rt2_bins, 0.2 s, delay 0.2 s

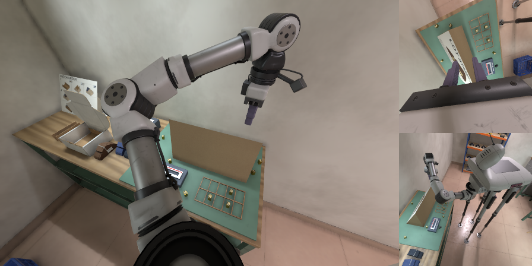R 574 -240 1214, -1 0 -100, -77 63 1, 32. Base. Head -10 43. Camera 252 -14 1479, 72 -13 -68, -17 -98 0

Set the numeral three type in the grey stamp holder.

0 159 146 113 129 128 158 182 128 128 128 128 128
